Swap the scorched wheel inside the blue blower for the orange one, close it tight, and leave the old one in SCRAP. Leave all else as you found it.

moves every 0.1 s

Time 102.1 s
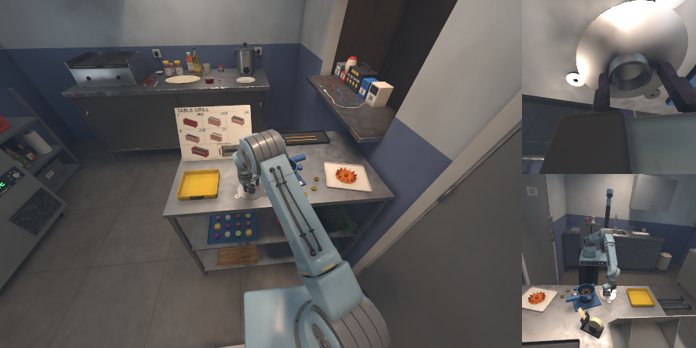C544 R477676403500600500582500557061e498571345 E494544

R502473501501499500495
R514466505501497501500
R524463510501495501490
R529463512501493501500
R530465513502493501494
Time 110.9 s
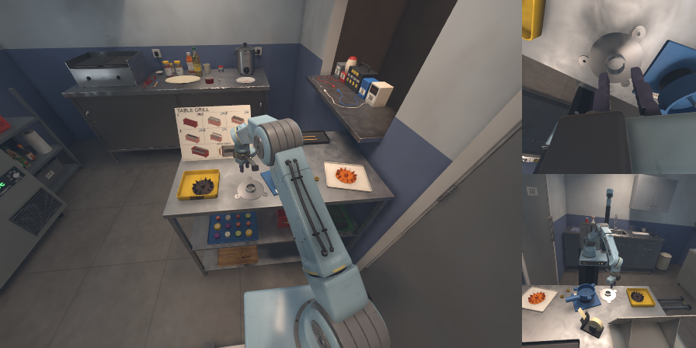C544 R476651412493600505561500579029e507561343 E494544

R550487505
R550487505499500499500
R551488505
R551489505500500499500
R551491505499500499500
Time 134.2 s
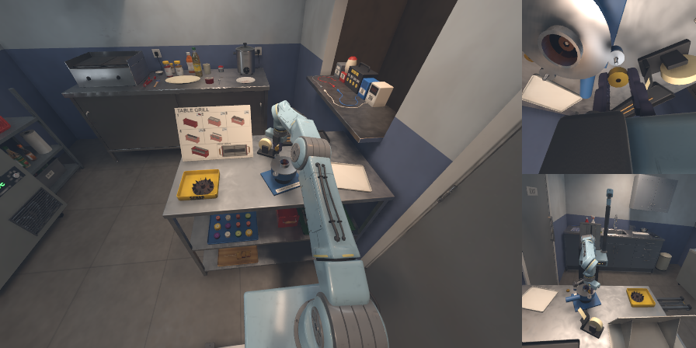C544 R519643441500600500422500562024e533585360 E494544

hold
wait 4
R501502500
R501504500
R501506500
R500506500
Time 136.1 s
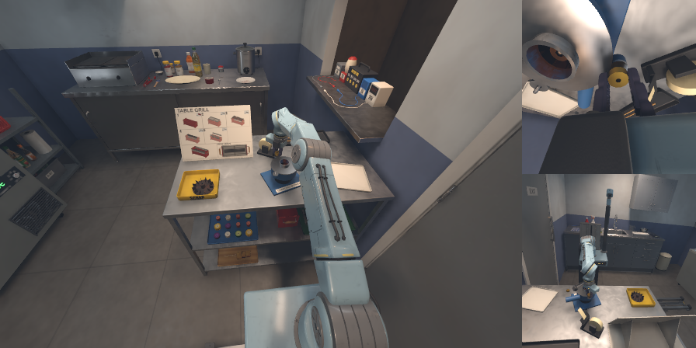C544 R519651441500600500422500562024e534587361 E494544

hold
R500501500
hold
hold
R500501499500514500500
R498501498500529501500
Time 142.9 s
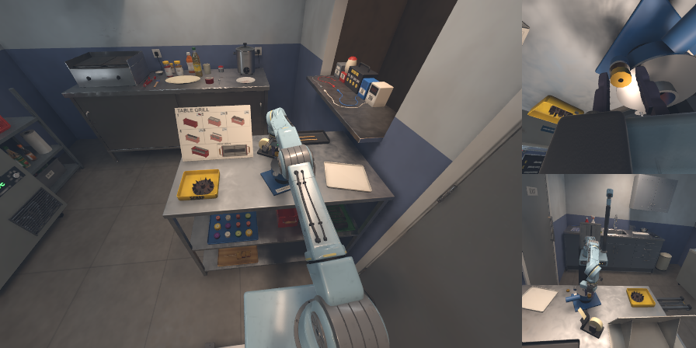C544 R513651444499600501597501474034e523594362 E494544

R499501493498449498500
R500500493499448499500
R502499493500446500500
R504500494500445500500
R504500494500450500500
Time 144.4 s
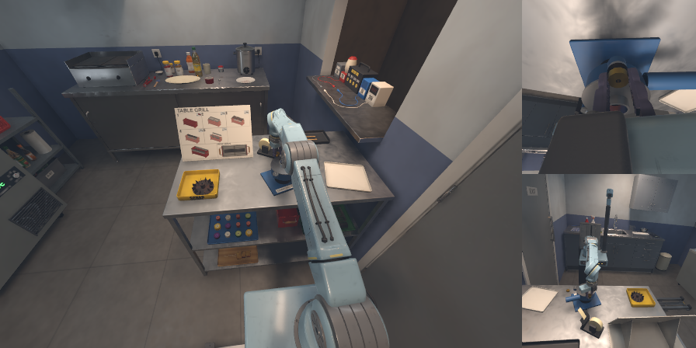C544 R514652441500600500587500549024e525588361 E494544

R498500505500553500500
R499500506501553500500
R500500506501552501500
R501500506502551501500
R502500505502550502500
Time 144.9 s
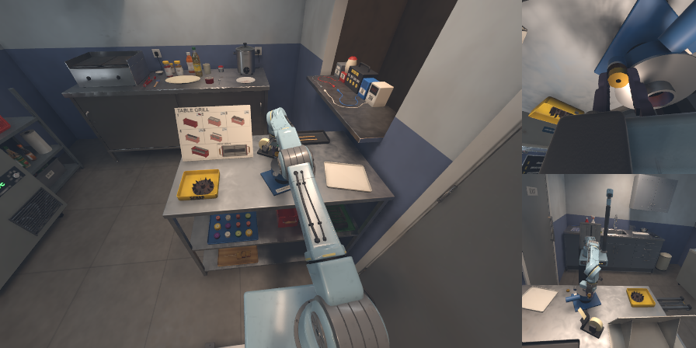C544 R514652444500600501589500454024e523595362 E494544

R503500505502550502500
R504500504502550502500
R505500503502550503500
R505500502502550503500
R506500501501551503500
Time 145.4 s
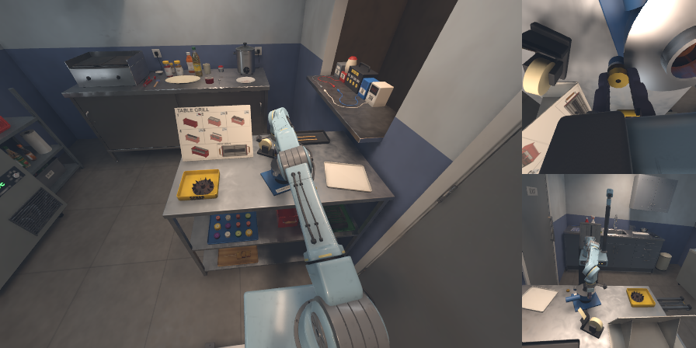C544 R516652446500600504513504401024e523596362 E494544

R506500500500553503500
R506500499500552503500
R506500498499554502500
R506500496498554502500
R505500495498553501500
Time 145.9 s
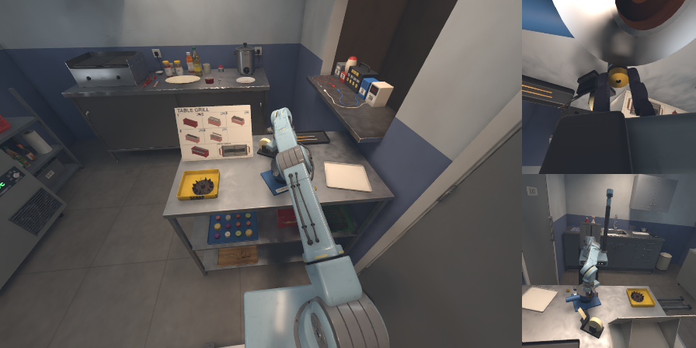C544 R519652445500600502423502436024e522596362 E494544

R504500495497551501500
R502500494498551501500
R501500494499550501500
R500500494500547501500
R500500495500539501500
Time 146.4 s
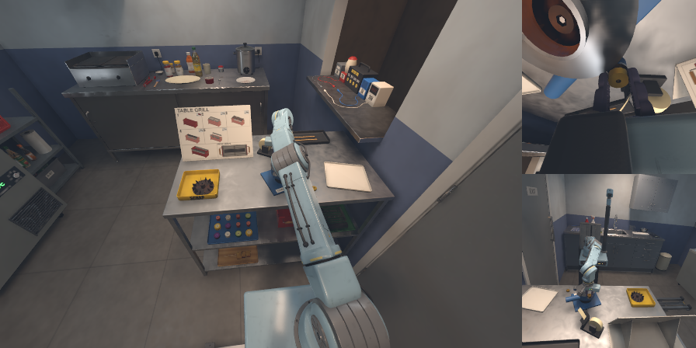C544 R520652442500600500402500522024e518593361 E494544

R500500497500525500500
R500500498500511500500
hold
hold
R500500500500500500500
hold
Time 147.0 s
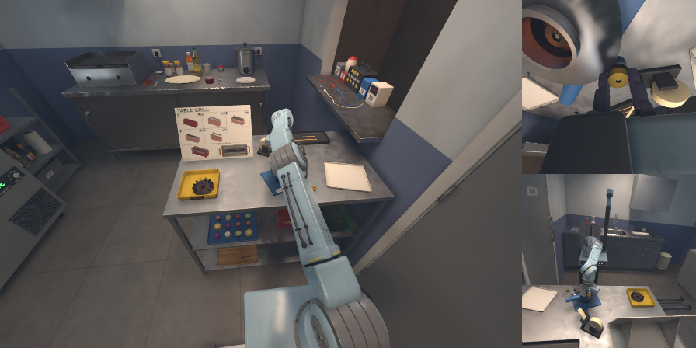C544 R520652442500600500407500538024e517592360 E494544

hold
hold
R500500500500500500510
hold
hold
hold
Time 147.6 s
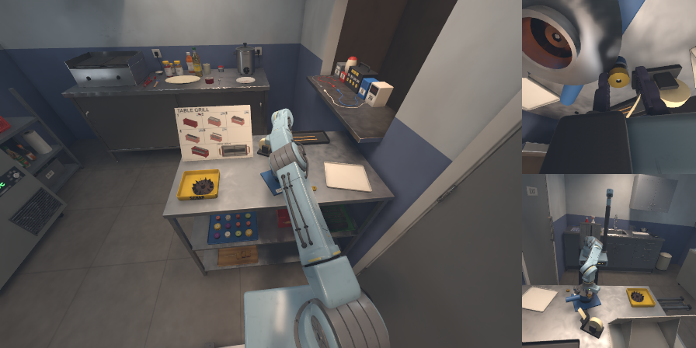C544 R520652442500600500408500538034e517592361 E494544

R500500500500498500500
R501500500500492500500
R503500501500484500500
R503500503500472500500
R502501505500459500500
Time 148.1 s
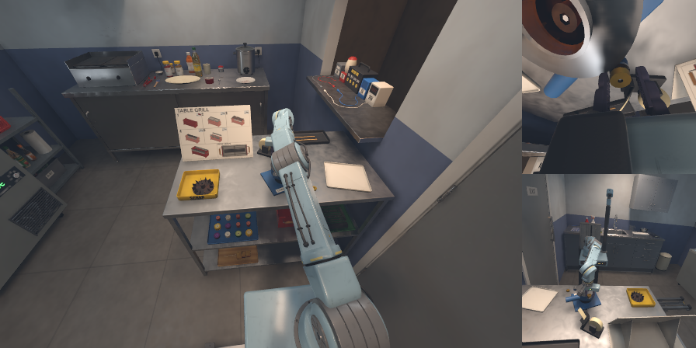C544 R521652443500600500400500505034e519593361 E494544

R500501507500452499500
R498500507501450499500
R497499506502448499500
R496499505503447499500
R495500505503446499500
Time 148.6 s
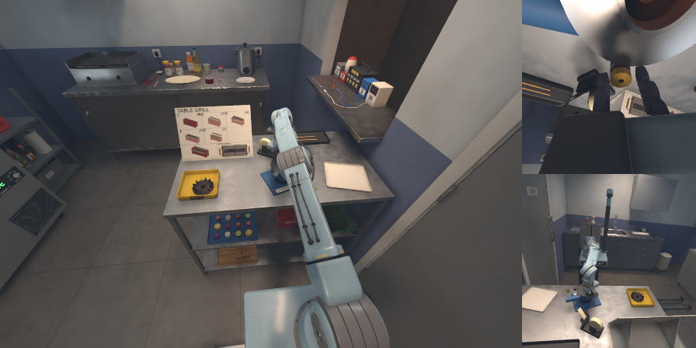C544 R519652446500600504440503420034e523596362 E494544

R494500503502447498500
R493500502501446497500
R493499501501448497500
R493500499501449497500
R493500497500449497500
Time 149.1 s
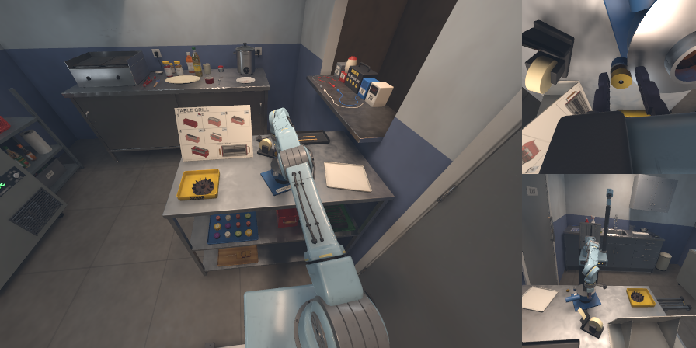C544 R515652446499600506535506407034e523595362 E494544

R493500496499449497500
R495501496498449497500
R496500495497450497500
R497500494497450498500
R498500493498449499500
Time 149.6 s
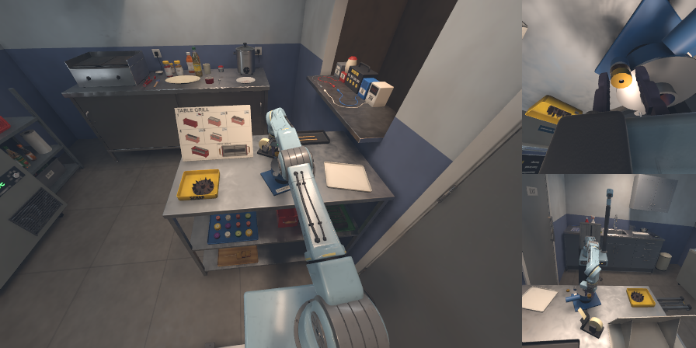C544 R513652444500600501597501476034e523596362 E494544

R499500493499448499500
R500500493500447499500
R502500493500447499500
R504499493500447499500
R504500495500451500500
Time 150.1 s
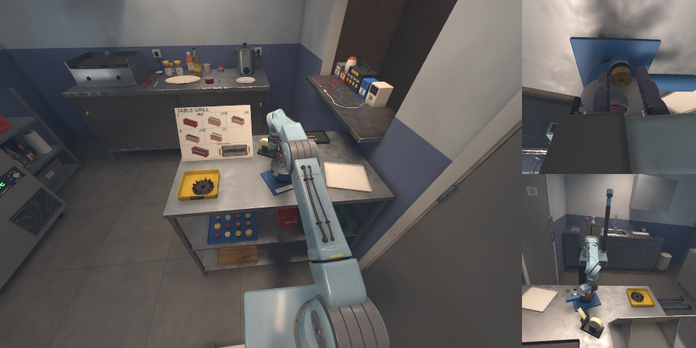C544 R514652440500600500573500569034e525587360 E494544

R503500497500463500500
R503499499500476500485
R502500501500489500500
R502501502
hold
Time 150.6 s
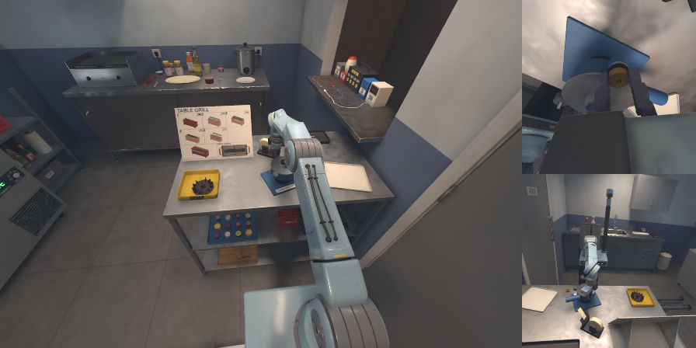C544 R515652440500600500548500587025e527586360 E494544

R500500500500507500500
R498500501500520500500
R497500502500534500493
R497500503500545501504
R497500505500552501500
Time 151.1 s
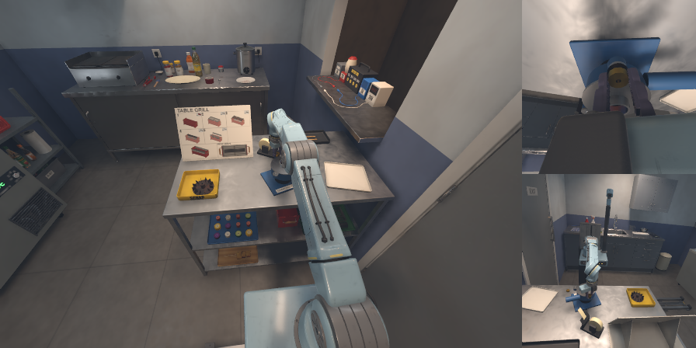C544 R514652441500600500588500547024e525588361 E494544

R498500505500554501500
R499500506500552501500
R500500506500552501500
R501500506501552501500
R502500505502550502500
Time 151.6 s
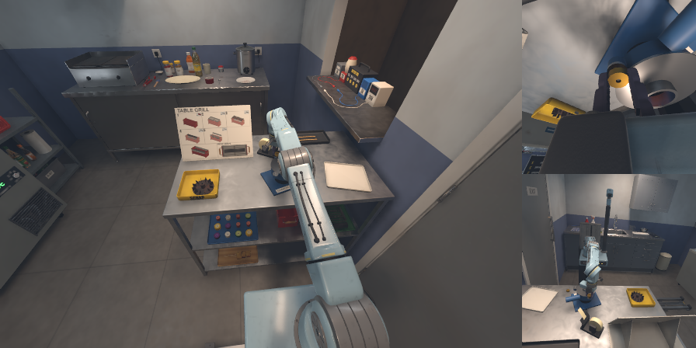C544 R514652444500600501588500452024e523596362 E494544

R503500505503549502500
R504500504502549502500
R505500503502551503500
R505500502502552503500
R506501501501551503500
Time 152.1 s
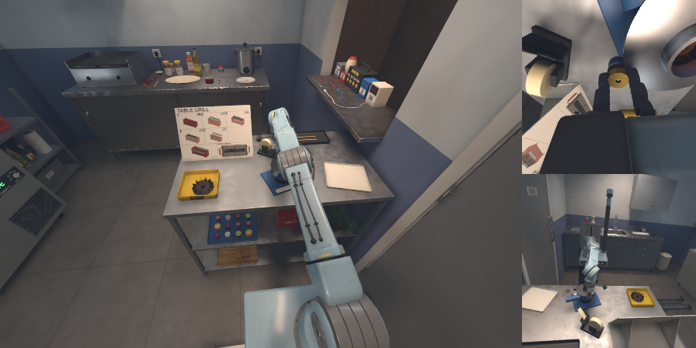C544 R516652446500600504511504401024e523596362 E494544

R506501500500552503500
R506501499499553502500
R505501498498553502500
R505501497498553502500
R504501496498553501500
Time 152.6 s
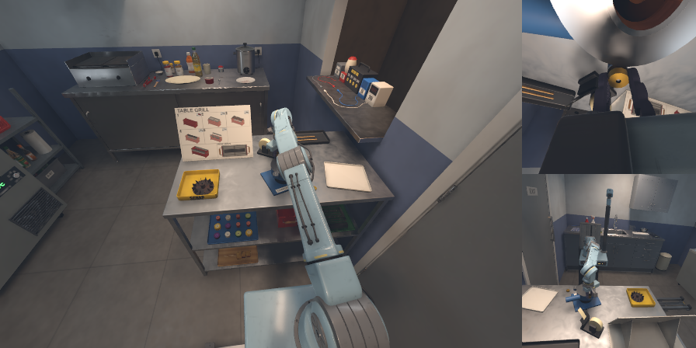C544 R519652445500600502422501437024e523597363 E494544

R503501496498551501500
R502501495499552501500
R501501495500551500500
R500501495500546500500
R499501496500537500500
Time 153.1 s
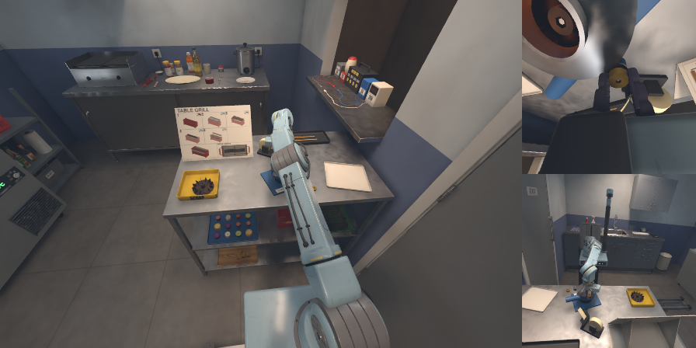C544 R520652442500600500403500523024e518593361 E494544

R499501498500523500500
R500500499500510500500
hold
hold
R500500500500499500510
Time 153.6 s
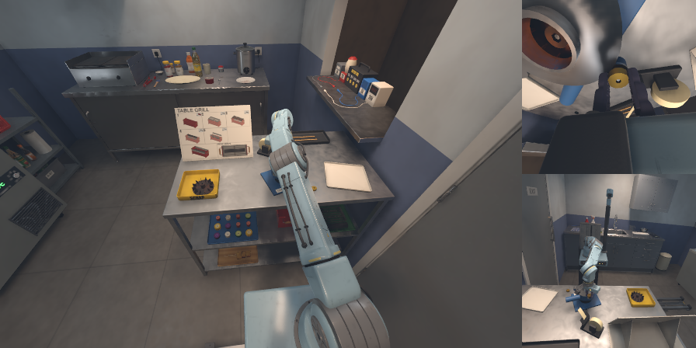C544 R520652442500600500407500538024e517592360 E494544

hold
hold
hold
R500500500500498500500
R502500501500491500500
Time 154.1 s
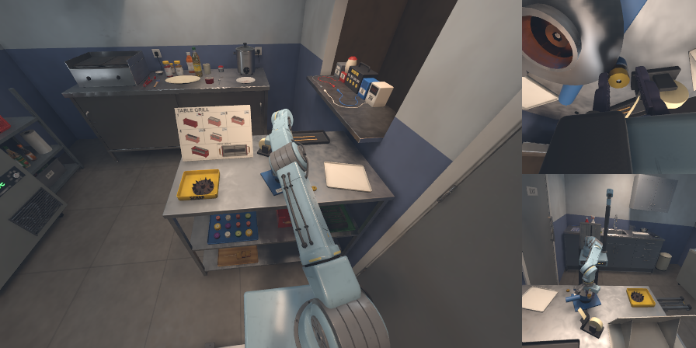C544 R520652442500600500406500534034e517592361 E494544

R503500502500481500500
R503501504500467500500
R501501505500457500500
R499500507500451500500
R498499507501449499500
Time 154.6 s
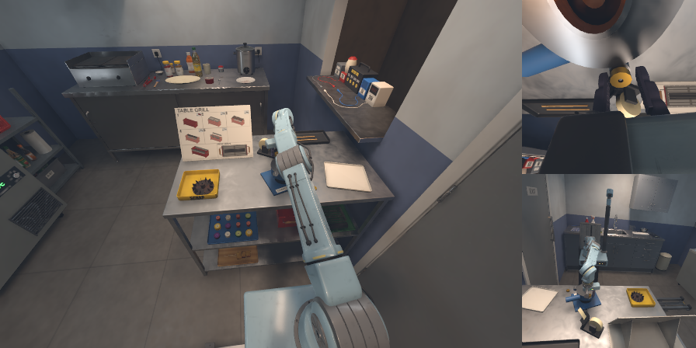C544 R520652445500600501407500462034e522596362 E494544

R497500506503448499500
R495499505503447499500
R494499504503448498500
R494501503502449498500
R493500501501447497500
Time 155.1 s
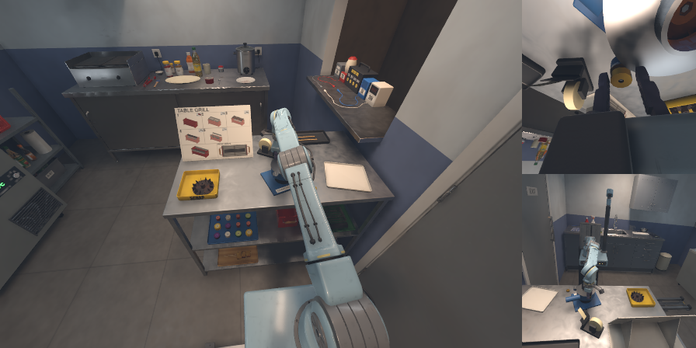C544 R517652447499600506482505402034e523596363 E494544

R494500500501448497500
R493500499500449497500
R493499497499449497500
R494500496499450497500
R495500496499451497500
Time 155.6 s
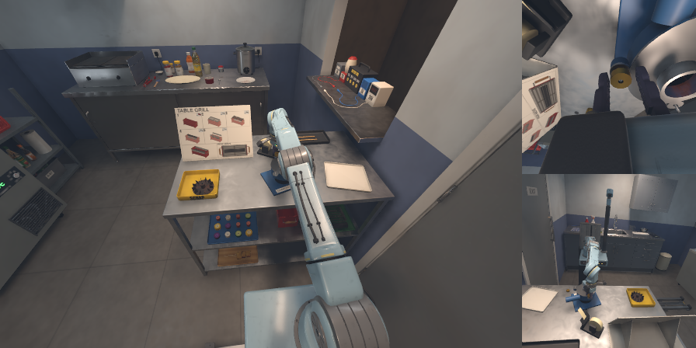C544 R514652446499600504571504430034e523595362 E494544

R495500494498450497500
R497501494497450498500
R499500493497449499500
R500500493498449499500
R500500493500450499500
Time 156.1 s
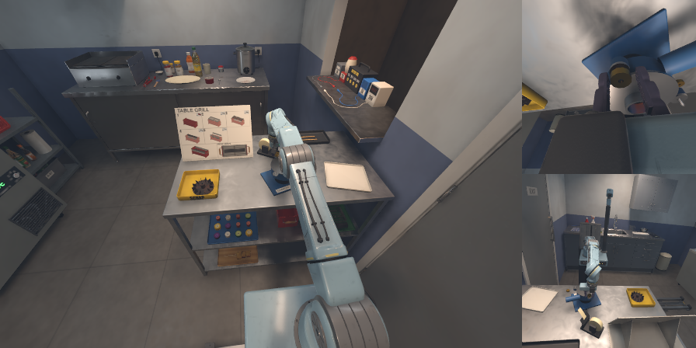C544 R513652442500600500598500518034e523593362 E494544

R501500494500459500500
R502500497500472500485
R502500500500487500500
R503499501
R501499501500500500500
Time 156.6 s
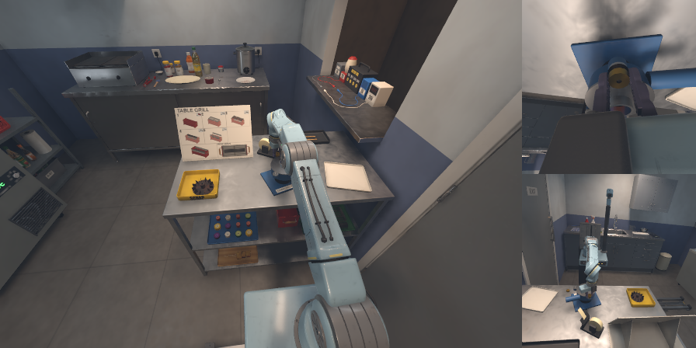C544 R514652441500600500586500551025e525589361 E494544

R500499501500504500500
R499500502500517500500
R499500503500531500493
R499500504500543500504
R500500505500549500500
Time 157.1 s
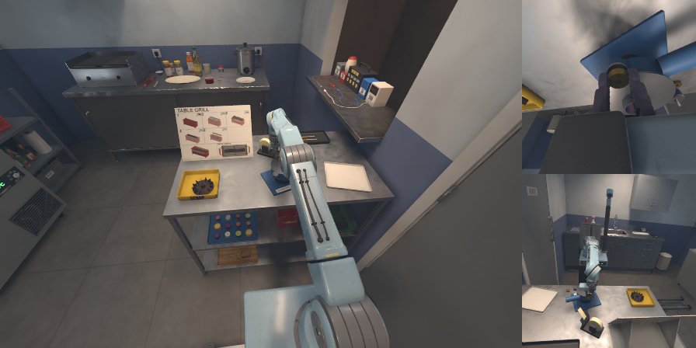C544 R514652443500600500600500500024e524592362 E494544

R501500505501550501500
R501500505502550501500
R502500505502551502500
R503500504502551502500
R504500504502550502500
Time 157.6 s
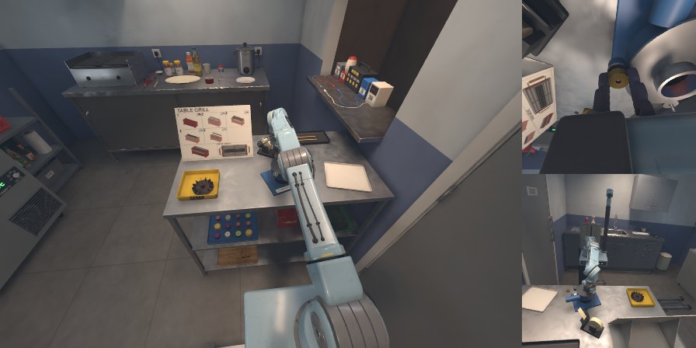C544 R515652445500600502558502419024e523596362 E494544

R505500503502551503500
R505500502502551503500
R505500501501552503500
R505500500500552503500
R505500499499553503500
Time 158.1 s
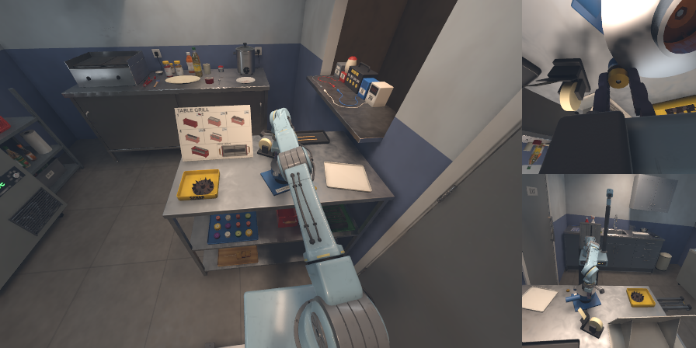C544 R518652446500600503465503406024e523597363 E494544

R505500498499554502500
R504500497498553501500
R503500496498550501500
R502500496498544501500
R501500497499537501500
